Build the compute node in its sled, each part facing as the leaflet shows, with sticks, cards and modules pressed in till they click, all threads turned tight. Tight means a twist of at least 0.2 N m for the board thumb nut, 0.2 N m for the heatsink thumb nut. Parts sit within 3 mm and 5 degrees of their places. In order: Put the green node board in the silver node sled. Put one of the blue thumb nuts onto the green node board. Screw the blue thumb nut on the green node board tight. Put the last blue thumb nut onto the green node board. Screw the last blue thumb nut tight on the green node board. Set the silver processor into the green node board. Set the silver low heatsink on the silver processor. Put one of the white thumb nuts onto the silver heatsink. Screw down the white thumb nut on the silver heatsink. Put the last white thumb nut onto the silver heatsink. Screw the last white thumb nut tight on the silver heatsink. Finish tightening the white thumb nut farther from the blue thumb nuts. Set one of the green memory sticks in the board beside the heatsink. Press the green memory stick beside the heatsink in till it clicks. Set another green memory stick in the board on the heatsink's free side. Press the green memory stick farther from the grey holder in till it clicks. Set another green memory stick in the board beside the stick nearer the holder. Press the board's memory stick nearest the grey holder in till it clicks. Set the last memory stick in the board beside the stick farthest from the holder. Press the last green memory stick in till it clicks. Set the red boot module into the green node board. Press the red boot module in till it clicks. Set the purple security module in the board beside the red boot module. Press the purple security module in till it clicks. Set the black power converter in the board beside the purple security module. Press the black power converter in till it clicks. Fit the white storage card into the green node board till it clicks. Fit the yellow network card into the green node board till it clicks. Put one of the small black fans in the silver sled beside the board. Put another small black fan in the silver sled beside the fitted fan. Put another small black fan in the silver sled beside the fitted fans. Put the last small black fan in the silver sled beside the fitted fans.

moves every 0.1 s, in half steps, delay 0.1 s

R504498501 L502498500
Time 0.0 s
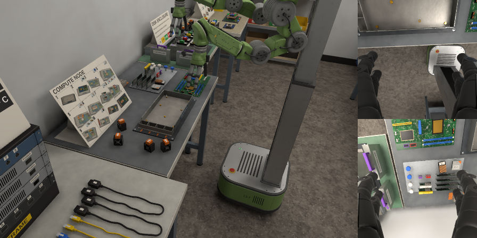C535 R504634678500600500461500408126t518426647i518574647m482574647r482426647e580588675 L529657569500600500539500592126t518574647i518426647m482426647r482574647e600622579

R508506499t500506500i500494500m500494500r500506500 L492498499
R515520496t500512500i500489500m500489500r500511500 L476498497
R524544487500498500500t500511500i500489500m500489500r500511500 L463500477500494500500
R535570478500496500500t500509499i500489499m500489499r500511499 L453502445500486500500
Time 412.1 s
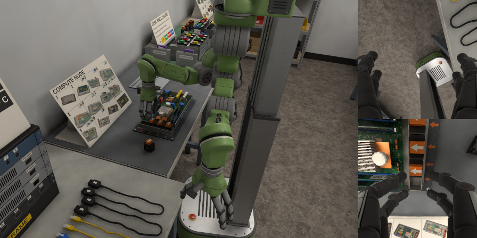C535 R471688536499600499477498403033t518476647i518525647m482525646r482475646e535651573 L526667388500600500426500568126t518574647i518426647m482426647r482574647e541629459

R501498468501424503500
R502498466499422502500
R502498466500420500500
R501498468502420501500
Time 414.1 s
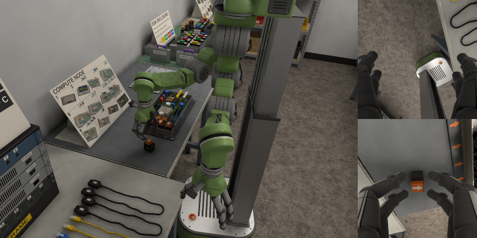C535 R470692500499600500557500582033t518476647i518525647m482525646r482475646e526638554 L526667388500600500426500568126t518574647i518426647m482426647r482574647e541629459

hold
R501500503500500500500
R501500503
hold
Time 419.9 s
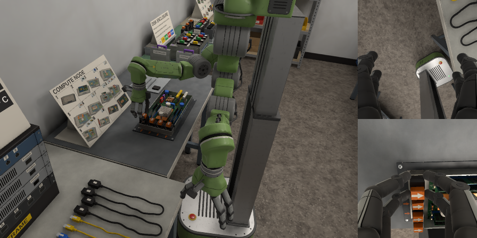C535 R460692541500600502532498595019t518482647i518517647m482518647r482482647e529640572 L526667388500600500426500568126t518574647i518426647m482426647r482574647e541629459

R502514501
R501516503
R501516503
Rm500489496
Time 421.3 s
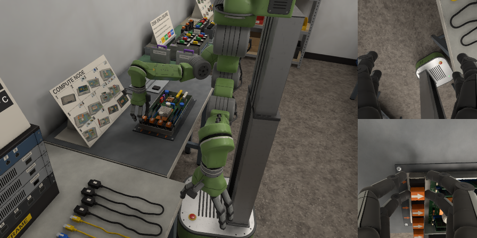C535 R460696541500600502532498595033t518475647i518524647m482520645r482480645e530642573 L526667388500600500426500568126t518574647i518426647m482426647r482574647e541629459

R502484501m500502500r500498500
R501472503m500503502r500497501
R502468501m500504502r500497501
R502468501r500497501
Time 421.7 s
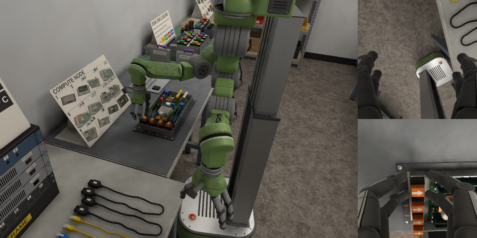C535 R460692541500600502532498595033t518475647i518524647m482522646r482478646e529640572 L526667388500600500426500568126t518574647i518426647m482426647r482574647e541629459

R504480502
hold
hold
hold
R501488513500504500500t500495500i500505500m500505500r500494500
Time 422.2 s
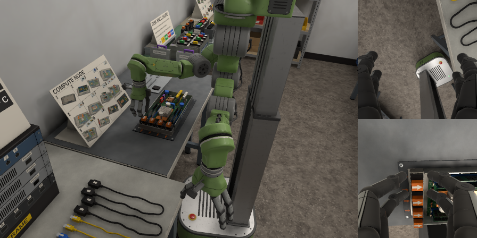C535 R461689541500600502532498595033t518475647i518524647m482524647r482476646e529639572 L526667388500600500426500568126t518574647i518426647m482426647r482574647e541629459

R498476530500508500500t500489500i500511500m500511500r500489500
R493472560500514500500t500485500i500516500m500516500r500484500
R488472588497522501500t500483500i500518500m500518500r500482500
R486472603497528501500t500482500i500519500m500519500r500481500
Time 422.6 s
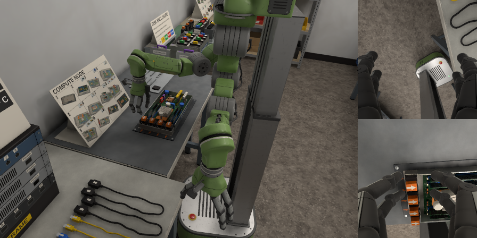C535 R460685547500600502538498593052t518466647i518533647m482533647r482467646e530638575 L526667388500600500426500568126t518574647i518426647m482426647r482574647e541629459

R489474606500530500500t500482500i500519500m500519500r500481500
R490474607500528500500t500482500i500519500m500519500r500481500
R495474607500528500500t500483500i500519500m500519500r500481500
R501474607500530500500t500486500i500518499m500518499r500482499
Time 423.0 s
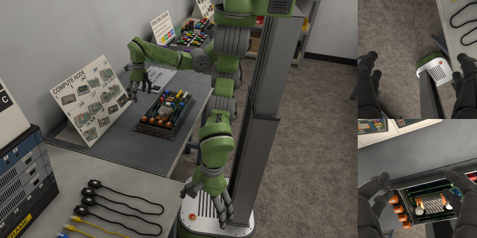C535 R456679570500600500556501583097t518443647i518556647m482556647r482444647e530636582 L526667388500600500426500568126t518574647i518426647m482426647r482574647e541629459

R506476607503530499500t500490500
R512474608503530499500t500493499
R516474608500530500500
R522476604500530500500
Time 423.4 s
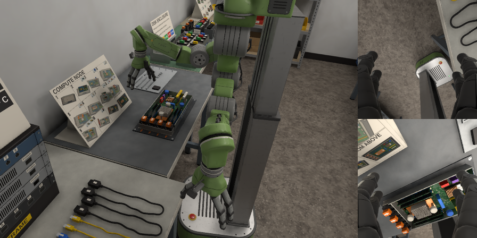C535 R457674593500600500574500568126t518428647i518574646m482574646r482426646e531633588 L526667388500600500426500568126t518574647i518426647m482426647r482574647e541629459

R530476602503530499500r500500501
R536478603503530499500
R540480603500530500500
R546486601500530500500
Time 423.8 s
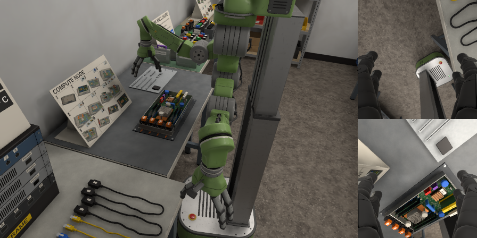C535 R463669616500600499587501549126t518426646i518574646m482574646r482425646e533630595 L526667388500600500426500568126t518574647i518426647m482426647r482574647e541629459

R551490599503530499500
R554492596503530499500
R560496594503530499500
R566498590502532501500
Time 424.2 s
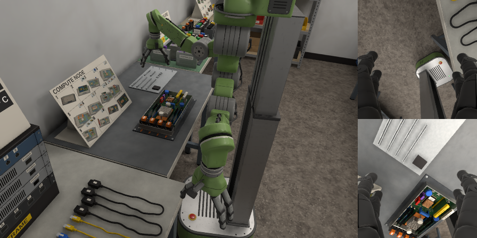C535 R475666640499600499597501525126t518426646i518574646m482574646r482426647e537628602 L526667388500600500426500568126t518574647i518426647m482426647r482574647e541629459

R569500587500532500500
R573500582501530498500
R578500577501530498500
R583498571503532499500
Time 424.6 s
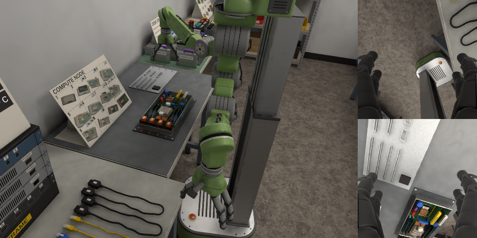C535 R490666659499600499600501501126t518426646i518574646m482574646r482426647e541628607 L526667388500600500426500568126t518574647i518426647m482426647r482574647e541629459

R587498566503532499500
R591500561501530498500
R595500557501530498500
R598500549500530500500
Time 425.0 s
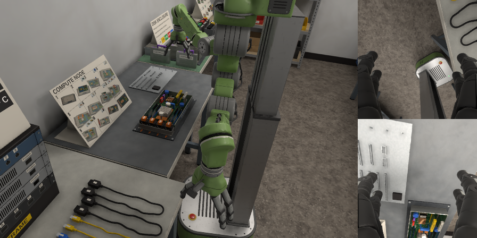C535 R506666671499600500598501480126t518426646i518574646m482574646r482426647e545628609 L526667388500600500426500568126t518574647i518426647m482426647r482574647e541629459

R601500544500532500500
R603500538501532498500
R604498532501530498500
R604498526501530498500
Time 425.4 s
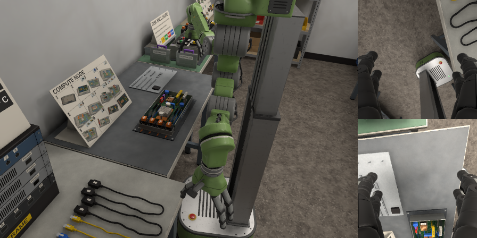C535 R528666681499600500590501457126t518426646i518574646m482574646r482426647e551628612 L526667388500600500426500568126t518574647i518426647m482426647r482574647e541629459

R608500523501532498500
R605500520501530498500
R599500517501528498500
R575500513501522498500
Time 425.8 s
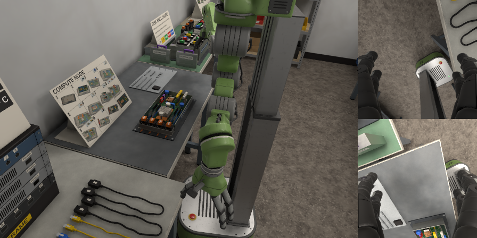C535 R551666687499600500578501438126t518426646i518574646m482574646r482426647e557628614 L526667388500600500426500568126t518574647i518426647m482426647r482574647e541629459

R549500508501514498500
R523500503
R506500502
R500500500
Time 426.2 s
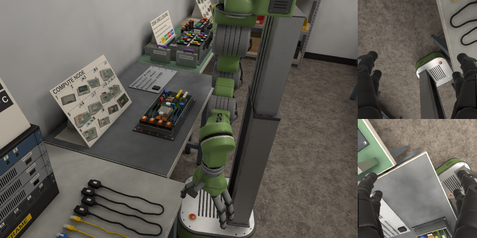C535 R563666689499600501570501429126t518426646i518574646m482574646r482426647e560628616 L526667388500600500426500568126t518574647i518426647m482426647r482574647e541629459

hold
hold
hold
hold
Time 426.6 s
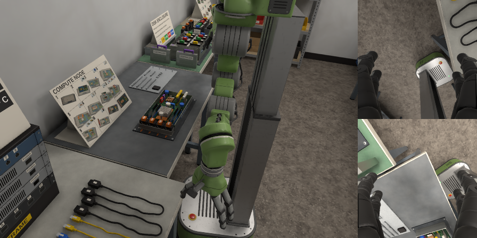C535 R563666689500600501571500429126t518426646i518574646m482574646r482426647e560628616 L526667388500600500426500568126t518574647i518426647m482426647r482574647e541629459

hold
hold
hold
hold
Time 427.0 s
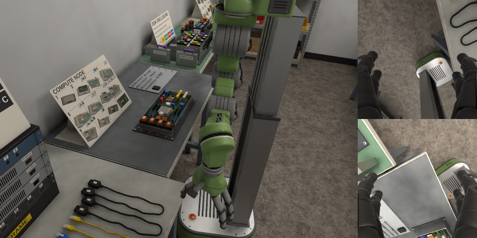C535 R563666689500600501571500429126t518426646i518574646m482574646r482426647e560628615 L526667388500600500426500568126t518574647i518426647m482426647r482574647e541629459

hold
hold
hold
hold
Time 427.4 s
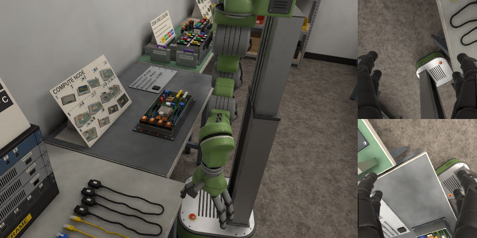C535 R563666689500600501571500429126t518426646i518574646m482574646r482426647e560628616 L526667388500600500426500568126t518574647i518426647m482426647r482574647e541629459

done
